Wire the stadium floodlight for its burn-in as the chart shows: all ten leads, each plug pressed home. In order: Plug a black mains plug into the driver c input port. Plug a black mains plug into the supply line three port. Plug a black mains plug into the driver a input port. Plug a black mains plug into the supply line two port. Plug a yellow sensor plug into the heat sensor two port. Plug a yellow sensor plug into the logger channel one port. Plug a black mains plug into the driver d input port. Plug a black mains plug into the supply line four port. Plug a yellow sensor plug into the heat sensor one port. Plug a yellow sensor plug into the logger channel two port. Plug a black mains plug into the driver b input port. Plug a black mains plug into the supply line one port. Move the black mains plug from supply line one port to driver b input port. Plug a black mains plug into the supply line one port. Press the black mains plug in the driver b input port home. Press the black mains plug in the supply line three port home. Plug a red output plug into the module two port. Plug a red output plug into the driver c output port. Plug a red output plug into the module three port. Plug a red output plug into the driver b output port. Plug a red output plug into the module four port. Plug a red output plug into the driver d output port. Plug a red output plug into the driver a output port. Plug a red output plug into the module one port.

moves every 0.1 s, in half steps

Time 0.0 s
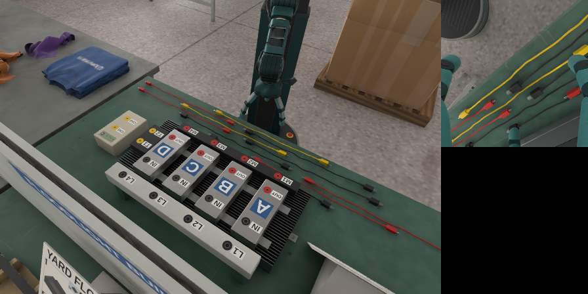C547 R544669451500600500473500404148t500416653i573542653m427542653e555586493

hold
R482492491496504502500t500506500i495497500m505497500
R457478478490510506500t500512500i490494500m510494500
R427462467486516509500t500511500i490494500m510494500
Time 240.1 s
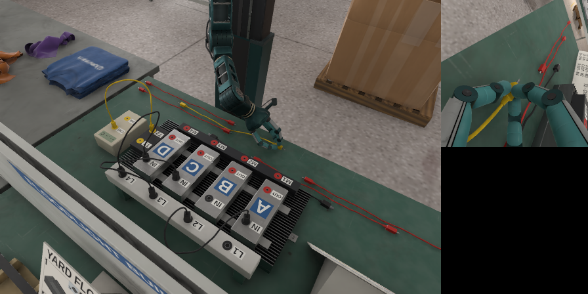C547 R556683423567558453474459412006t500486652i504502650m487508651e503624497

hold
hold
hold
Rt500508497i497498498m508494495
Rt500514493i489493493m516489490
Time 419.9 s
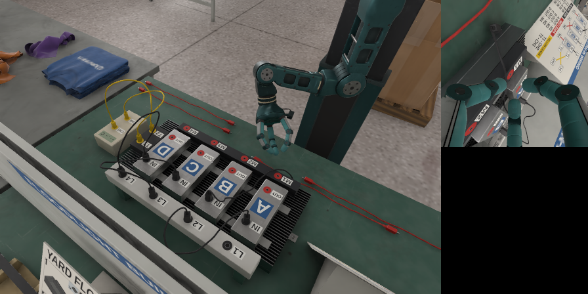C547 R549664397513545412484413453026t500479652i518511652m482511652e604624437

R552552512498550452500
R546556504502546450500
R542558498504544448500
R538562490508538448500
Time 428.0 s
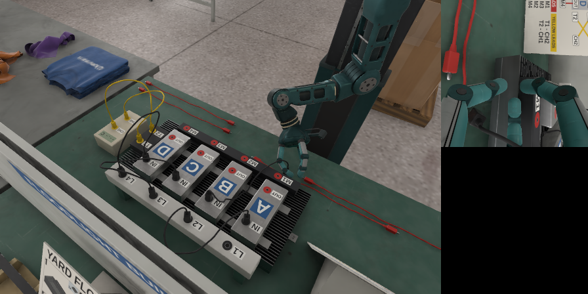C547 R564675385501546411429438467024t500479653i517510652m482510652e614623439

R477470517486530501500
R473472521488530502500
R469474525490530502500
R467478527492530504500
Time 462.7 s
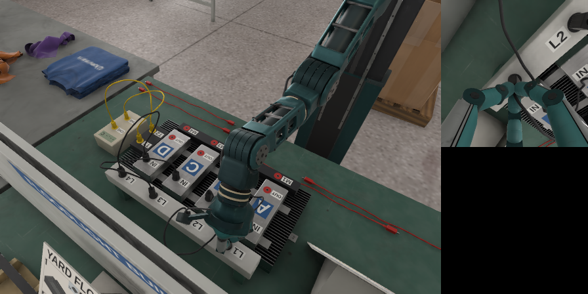C547 R506653320501600501537499593004t500491653i507504653m488507654e555593387

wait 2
R500494500
R500490500
hold
Rt500524484i471483476m530482476
Rt500527482i468482472m533481472
Rt500530479i466480468m536479468
R500494500t500531478i464479466m537478466
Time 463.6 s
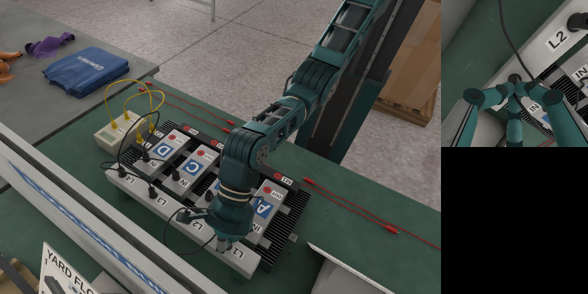C547 R506653320501600501537499593004t500491653i507504653m488507654e556593387

R500502500
R500512500
R500514502
Rt500530478i465480466
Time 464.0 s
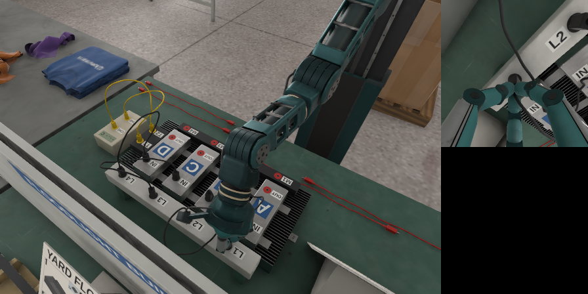C547 R506653320500600500537500593004t500491653i507504653m488507654e555593386

R500508500t500521485i474485477m528484477
R500502500t500502495i494497493m509495492
Rt500488499i510506499m494504498
Rt500485500i513507500m492505499
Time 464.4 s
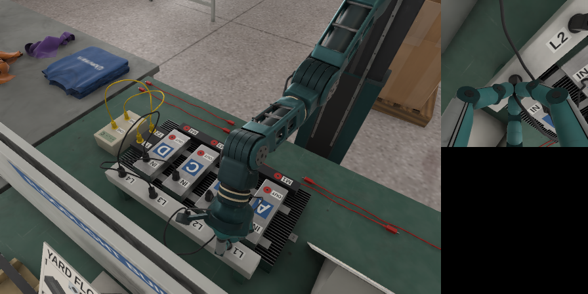C547 R506653320500600500537500593011t500486651i510506651m487508651e555593386

Rt500485502i514508501m490506500
Rt500494501i508504501m494503501
R502502502i502501501m498501501
Rt500501500
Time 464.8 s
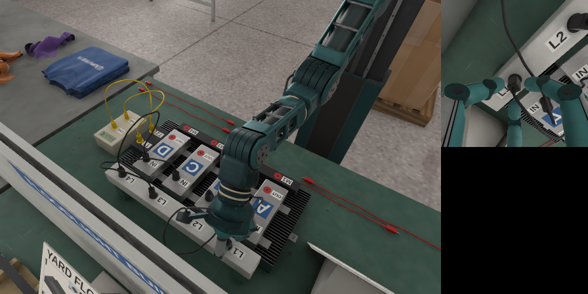C547 R506653320500600500537500593031t500476652i521512653m479512652e555593386

R500504500t500501500
R502506500
R502506502
hold
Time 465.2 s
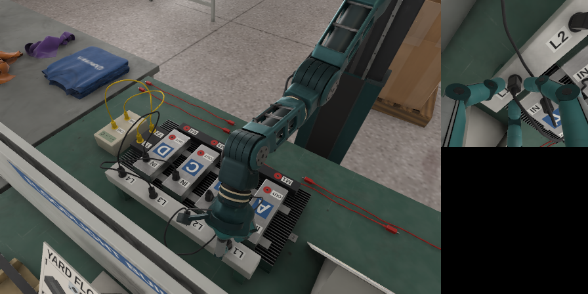C547 R506654320500600500537499593030t500477652i520512653m480512653e556593387

hold
hold
R500466498t500499500i501500500
R500428500
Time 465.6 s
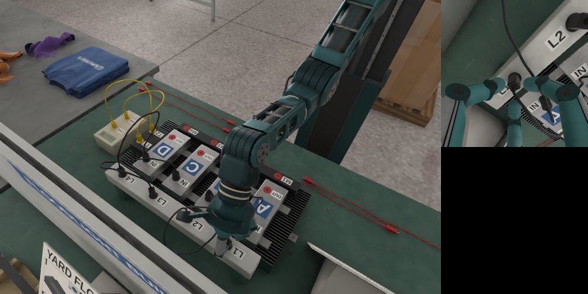C547 R506649320500600500537500593030t500477652i520512653m480512653e556593387

R500394500496498502500
R500380506494498504500
R493370520492498506500
R484376539490496508500m499500500
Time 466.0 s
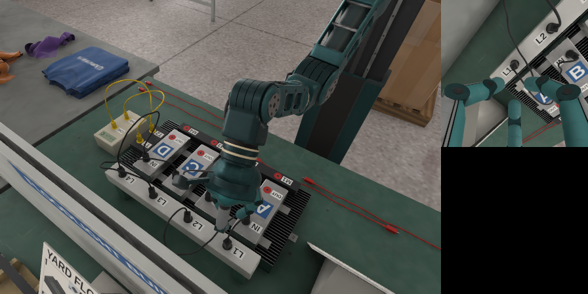C547 R505624323497600495535506593031t500476652i521512653m480512653e555593387

R471404569492498508500
R460438597498502506500
R457484614504504502500
R461524617508504498500
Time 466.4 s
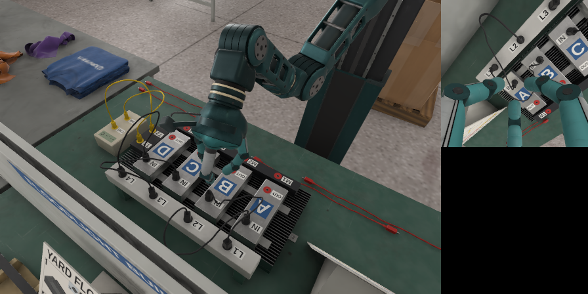C547 R497615342493599493536509593031t500476652i521512653m479512653e550596395

R476570601510502494500
R487600574510500490500
R494622540508498490500
R497626516506498492500
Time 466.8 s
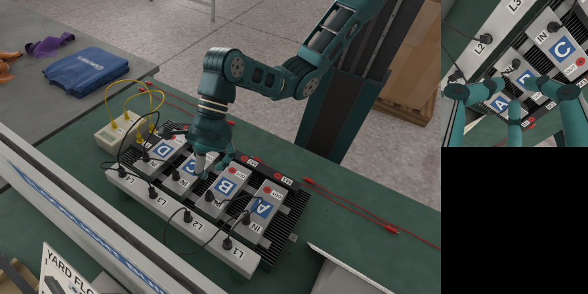C547 R495636356498600499536502593031t500476652i521512653m479512653e552604406

R500618504
R500602500
R500580500
R502558500
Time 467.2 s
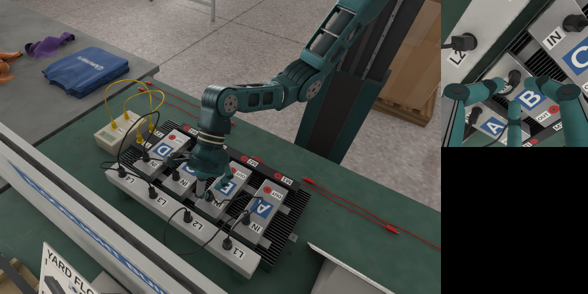C547 R495656356500600500536500593031t500476652i521512653m479512653e556607408

R500530500
hold
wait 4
R500498500
hold
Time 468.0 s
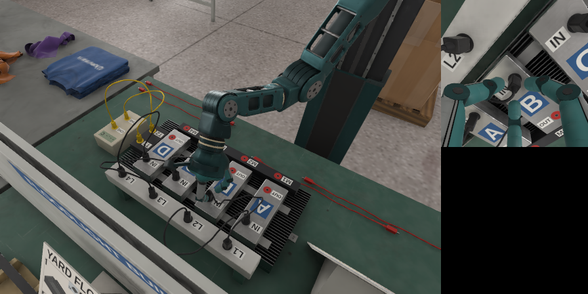C547 R495658356499600500536500593031t500476652i521512653m479512653e556608409

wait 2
R500498500500500498500t500505500i495497500m505497500
hold
R500500500t500505500i495497500m505497500
Rt500505500i494497499m505497499
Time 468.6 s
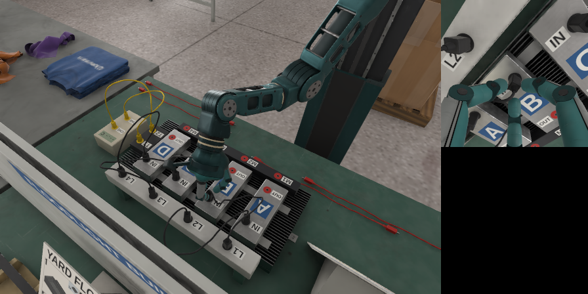C547 R495658356500600500536500593021t500481652i516509653m483510653e556607409

Rt500505500i494497499m505497499
Rt500505500i495497500m505497500
Rt500505500i496497500m504498500
R500502500t500505500i496498500m504498500
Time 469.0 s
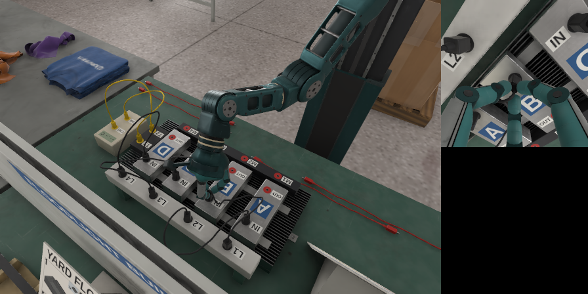C547 R495658356500600500536500593009t500487652i511506653m489507653e556607409

R500504502t500505500i495497500m504497500
R502508502t500505500i499500499m504498500
R502512500t500501500i497498499m501500500
R502518500t500511494i485491490m513493492
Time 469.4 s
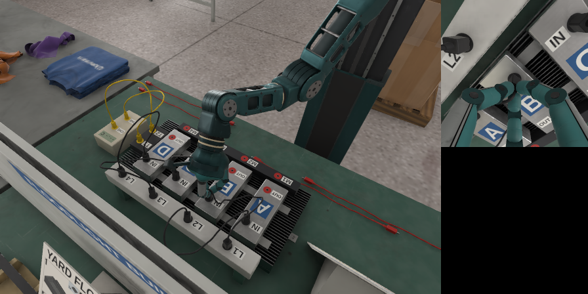C547 R495658356500600500536500593005t500490653i510506654m491505653e556607409

R500522500t500519488i474485482m522487484
R500522500t500524484i468482474m528484477
Ri468482475m528484478
hold
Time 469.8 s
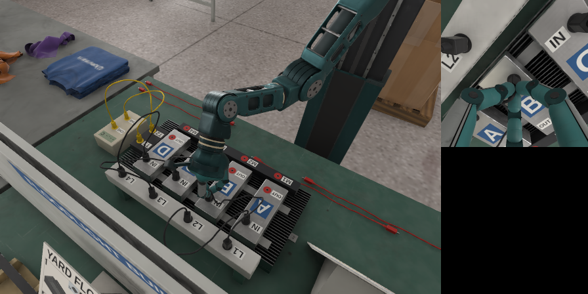C547 R495659356499600500536501593002t500491652i510506653m492504651e556607409

Rt500523485
hold
R500516498
R500514498
R500508498t500519488i473484479m523487482
R502504498t500506495i488493490m509495493
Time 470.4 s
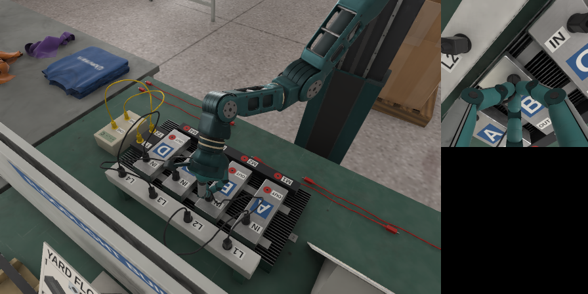C547 R495658356500600500536500593002t500491652i509505653m492504651e556607409

Rt500491500i505503498m493504500
Rt500487500i510506499m488507501
Rt500485501i511507500m486508502
R500500500t500492501m487508503
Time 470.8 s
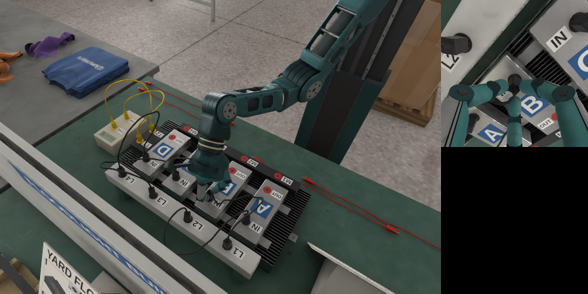C547 R495659356500600500536500593022t500479652i517510652m484509651e556608409

Ri503502501m494503502
R498480500t500501500m500500501
R500450500m502499500
R500420500
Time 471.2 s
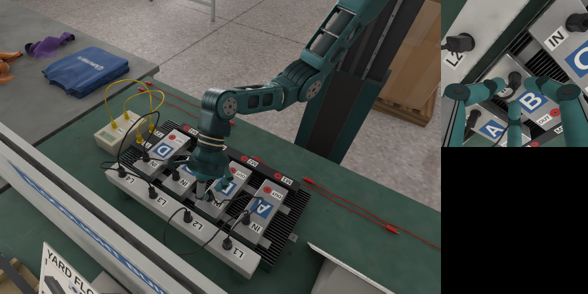C547 R495654356500600500536500593030t500477652i520512653m479512653e556607409

R500398500
R498384498498500504500
R496380494496500510500
R495386476496500512500
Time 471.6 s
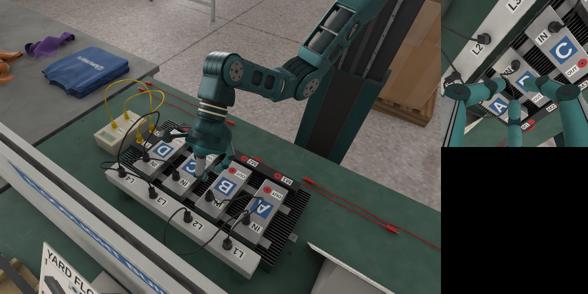C547 R494632355496600498536504593030t500477652i520512653m480512653e552604406

R494396452496500508500
R497418432
R501446422502498494500
R507470428506496488500
